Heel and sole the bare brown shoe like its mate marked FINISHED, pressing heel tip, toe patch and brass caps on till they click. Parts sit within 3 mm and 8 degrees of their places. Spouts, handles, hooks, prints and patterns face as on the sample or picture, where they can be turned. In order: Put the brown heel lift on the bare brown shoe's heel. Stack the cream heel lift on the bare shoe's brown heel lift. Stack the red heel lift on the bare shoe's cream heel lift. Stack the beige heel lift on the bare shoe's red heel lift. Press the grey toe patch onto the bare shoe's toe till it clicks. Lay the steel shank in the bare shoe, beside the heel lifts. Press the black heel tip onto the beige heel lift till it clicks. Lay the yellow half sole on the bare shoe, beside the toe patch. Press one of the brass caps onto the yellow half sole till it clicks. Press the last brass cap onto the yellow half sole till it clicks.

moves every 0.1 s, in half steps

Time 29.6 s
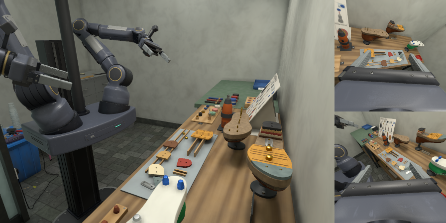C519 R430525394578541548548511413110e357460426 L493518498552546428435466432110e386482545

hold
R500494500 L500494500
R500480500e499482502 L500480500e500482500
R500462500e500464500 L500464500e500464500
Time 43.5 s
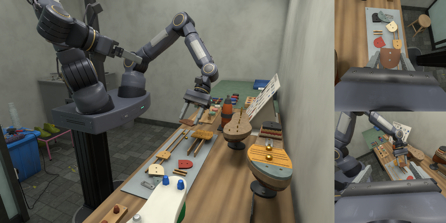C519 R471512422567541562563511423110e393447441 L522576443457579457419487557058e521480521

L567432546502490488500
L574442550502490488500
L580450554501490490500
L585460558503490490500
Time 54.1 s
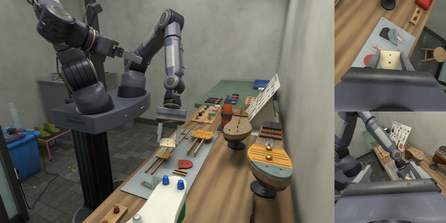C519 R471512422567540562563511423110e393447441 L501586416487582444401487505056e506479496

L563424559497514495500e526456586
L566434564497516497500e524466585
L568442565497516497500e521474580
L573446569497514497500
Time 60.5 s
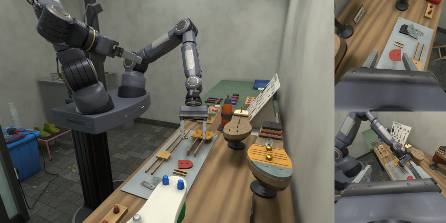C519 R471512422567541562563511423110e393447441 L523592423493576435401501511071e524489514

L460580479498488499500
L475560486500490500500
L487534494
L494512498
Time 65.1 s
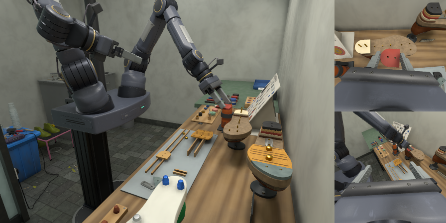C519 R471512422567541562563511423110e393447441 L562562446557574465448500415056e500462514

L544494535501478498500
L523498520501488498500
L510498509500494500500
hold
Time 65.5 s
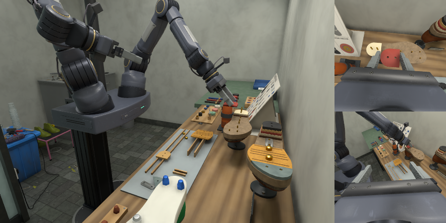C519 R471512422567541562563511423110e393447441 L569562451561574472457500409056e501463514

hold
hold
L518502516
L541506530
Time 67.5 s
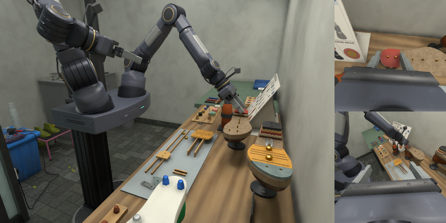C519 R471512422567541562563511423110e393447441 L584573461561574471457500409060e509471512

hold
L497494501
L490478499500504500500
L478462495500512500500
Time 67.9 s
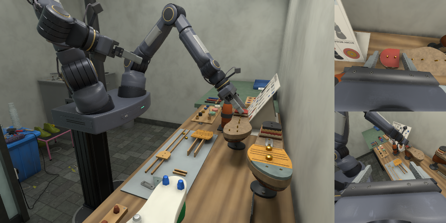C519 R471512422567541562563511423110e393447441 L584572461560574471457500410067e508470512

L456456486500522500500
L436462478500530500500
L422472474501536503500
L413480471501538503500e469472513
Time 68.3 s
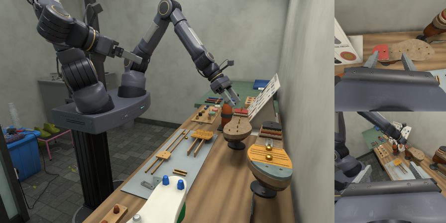C519 R471512422567541562563511423110e393447441 L572564457553574460439500420067e504463519

L411488470501538503500e474476511
L409492470500538500500e490482524
L412498473499536502500e503492532
L410500474501536503500e502496526
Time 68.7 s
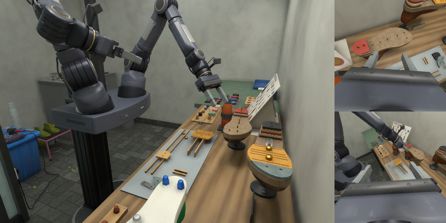C519 R471512422567541562563511423110e393447441 L554562450540575447420500440067e500459523

L410504474502536501500e509498519
L410510472502538501500
L412522473501538503500
L413526475501536503500
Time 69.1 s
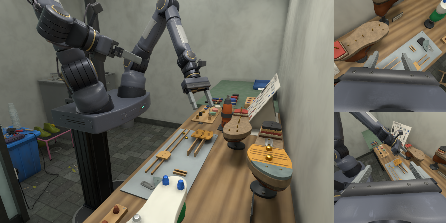C519 R471512422567541562563511423110e393447441 L535565444524576440407500464067e503460526

L417534476502536501500
L419540477500538500500
L425548479499538502500
L428554482502538501500
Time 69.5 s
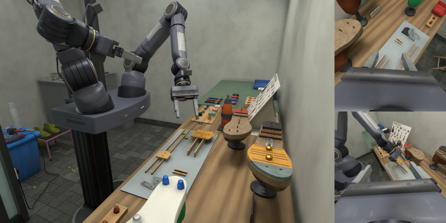C519 R471512422567541562563511423110e393447441 L518573439507577437401500489067e513469527

L432560483502538501500
L438562485502536501500
L441570488502536501500
L447568488500536500500
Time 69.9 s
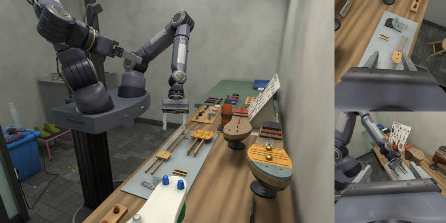C519 R471512422567541562563511423110e393447441 L505587435489578439401500517067e521480519

L455568490500534500500
L460568494502534501500
L470552497502526501500
L480536498500518500500
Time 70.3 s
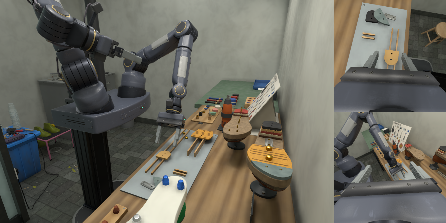C519 R471512422567541562563511423110e393447441 L497601433475579444408499539067e523491510

L489518501
hold
hold
hold
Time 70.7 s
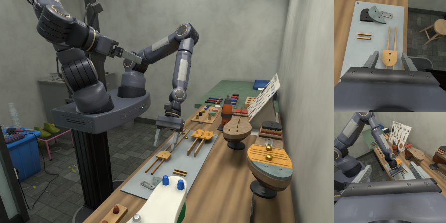C519 R471512422567541562563511423110e393447441 L495603433473579444410499543067e524493509

L495508494501502498500
L493520489
L493524489
L495522494
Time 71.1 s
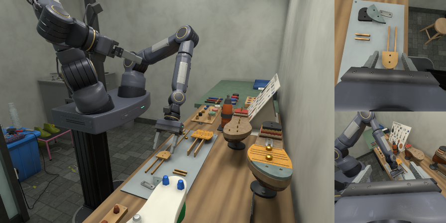C519 R471512422567541562563511423110e393447441 L494607431473579445410500544067e524497506

L496520499
L497518501
L499510502
hold
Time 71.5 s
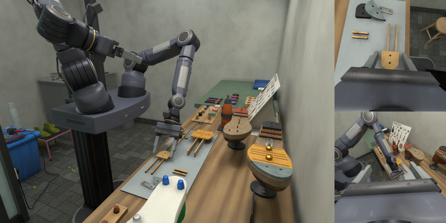C519 R471512422567541562563511423110e393447441 L494611430473579445410500543067e526501506

hold
hold
L499498502500500500460
L499498502500500500460
L499498502500500500460
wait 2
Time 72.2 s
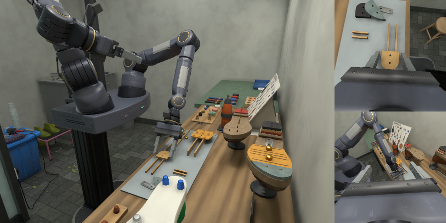C519 R471512422567541562563511423110e393447441 L494611430473579445410500543054e526501506

L497500501500500500460
L497500501500500500490
L499500502498500499490
L503488505498500499490
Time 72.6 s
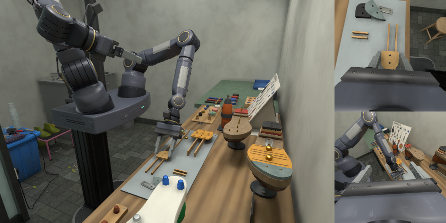C519 R471512422567541562563511423110e393447441 L494610430473579445410500543051e526501506

L510466509500500500500
L519438514
L529418520
L542408528
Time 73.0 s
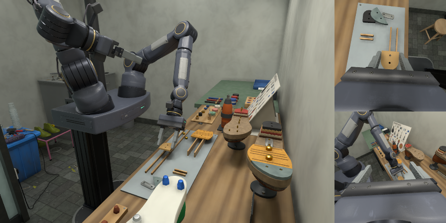C519 R471512422567541562563511423110e393447441 L498599433473579444410500543051e521488509

L550408534
L557412539
L560418542
L569426547
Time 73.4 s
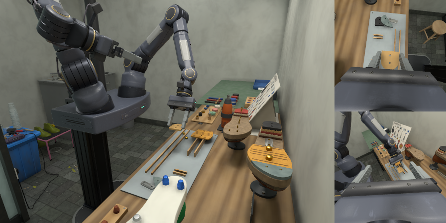C519 R471512422567541562563511423110e393447441 L510581440473579444410500543051e512471517

L574432550
L578444552
L582452553
L587458556
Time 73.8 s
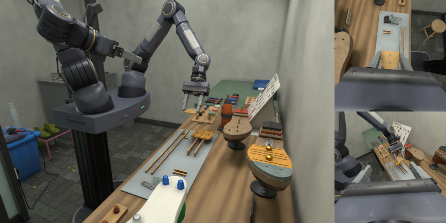C519 R471512422567541562563511423110e393447441 L527568451473579445410500543051e509465526

L588464559
L590472560
L592478560498498499500
L590484560
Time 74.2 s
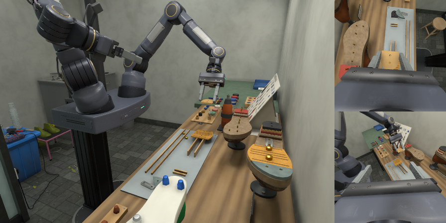C519 R471512422567541562563511423110e393447441 L546562464473579444410500543051e512466532

L583490555
L571494547
L554496536
L531498520
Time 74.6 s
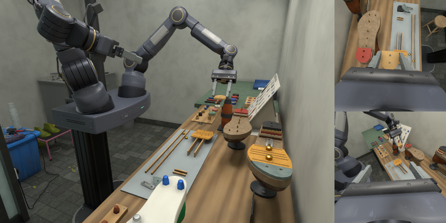C519 R471512423567541562563511423110e393447441 L562561473473578444410500543051e518472534

hold
L501500503
hold
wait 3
L496498499
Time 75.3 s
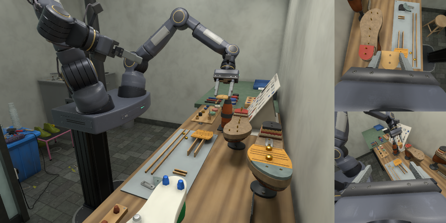C519 R471512423567541562563511423110e393447441 L563561475474578444409500543051e518472535

hold
hold
hold
L515502484
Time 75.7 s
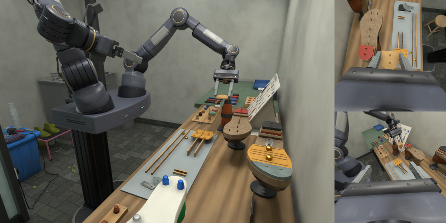C519 R471512423567541562563511423110e393447441 L564561474474578444409500543051e518472535

L535506467
L556510448
L567510439
L561512446
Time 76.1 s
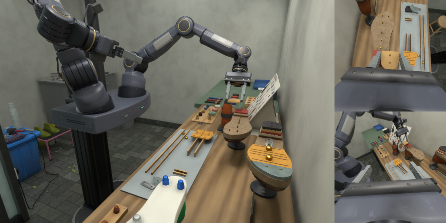C519 R471512422567541562563511423110e393447441 L576563463473579444410500543051e525483526

L546512460
L526512479
L509514490
L503516499
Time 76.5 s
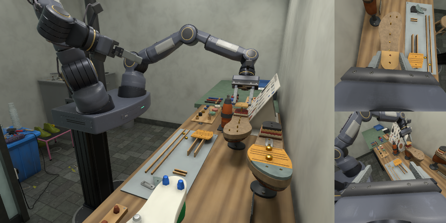C519 R471512423567541562563511423110e393447441 L581566458474578444410500543051e529492522

L499520502
L497526501
L497526501
L497518501
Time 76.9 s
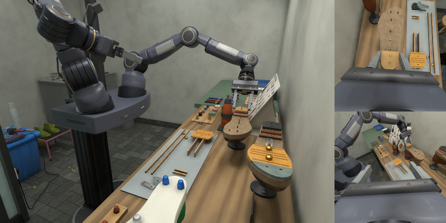C519 R471512423567541562563511423110e393447441 L581571458474578444410500543051e530495521

hold
hold
R510514488497496503460 L497502501500500500519
R521530473492490504460
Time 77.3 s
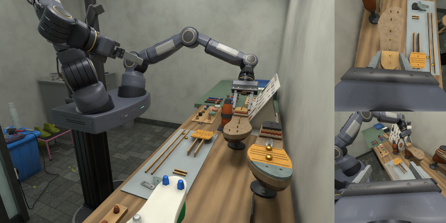C519 R472514421566543562565511424110e394447439 L581572458474578444409500542051e530496521

R531548460487480508460
R533562454482474511460 L499498502
R534572452477472512465 L499480504500494500500
R531576455476470509500 L495458509500488500500
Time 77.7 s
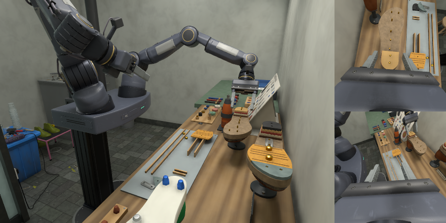C519 R480527411550555567577507437057e404450421 L581570459475578443408500540070e530494522

R525578460476470509500 L492438518498478499500
R525584460474470509500 L489430528498468499500
R523586465473472506500 L486434538498462499500
R521590467474472504500 L483440547497462501500
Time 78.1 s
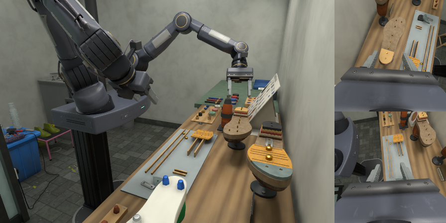C519 R485546402531570564589501455056e416457406 L579556465490578438401501517070e522478529

R518590468474470504500 L478454558497462501500
R517588472474470504500 L475468566497462501500
R515594473472470502500 L473476573500462500500
R512594474473472500500 L470482575500462500500
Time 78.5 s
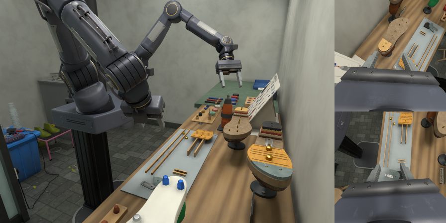C519 R489565396516582555597497476056e428466397 L574550479507577436401500489070e510463540

R512594474473472498500 L470486575498462499500
R511594478474470496500 L470488575498462499500
R510596480474470496500 L472492577498462499500
R508596482475470494500 L470494577498462499500
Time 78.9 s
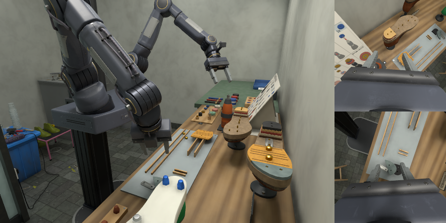C519 R491586391508590542600492499056e438474392 L568548494525575440408501462070e497455550

R508592482475472492500 L470496577498462499500
R507586483477474493500e533544481 L470496577498462499500
R505566489482478492500 L472496575498464499500
R502546492487484494500 L474496571500466500500
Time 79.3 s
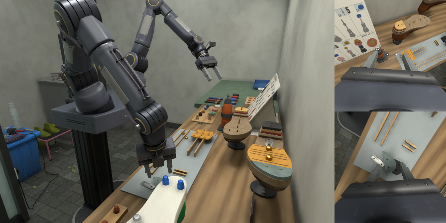C519 R493602388506595530598488518056e445483388 L562547510541574448421500438070e485450560

R499522497 L478498556500474500500
R500506500496498499500 L484500537500482500500
L492500520500490500500
hold
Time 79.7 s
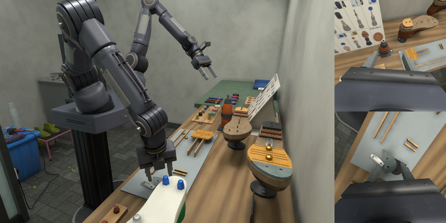C519 R493604388506596528597488520056e447485388 L559547517547574453429500429070e478449564

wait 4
R497498501
hold
R497498501
hold
R497498501
R497500503
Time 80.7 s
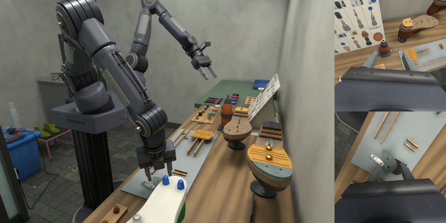C519 R493604388506596528597488520056e446484388 L559547517547574453429500430070e478449564

R499514510503500497500
R499528516504498495500
R500534515
R501528509501498498500
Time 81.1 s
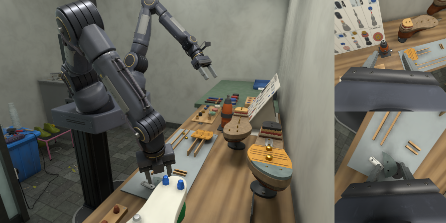C519 R493609390508595530597485521056e447488386 L559547517547574453429500430070e478449564

R501516503
hold
hold
hold
R499498502500500500460
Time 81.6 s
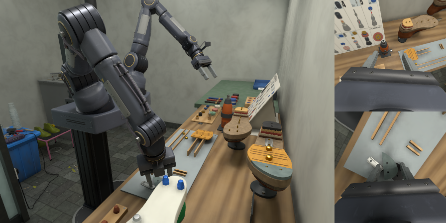C519 R493611390508595530597485521056e448490386 L559547517547574453429500430070e478449564

R499500502500500500460
R497500501500500500460
R497498501500500500460
R498498499500500500490
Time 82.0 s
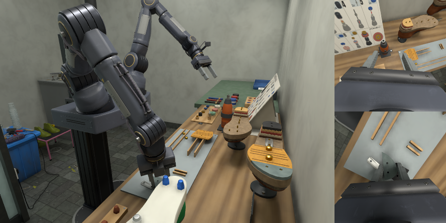C519 R493611391508595530597485521040e448490386 L559547517547574453429500430070e478449564

R500498500500500500490
R501490503500504500490
R505476504500510500500
R511464505500518500500
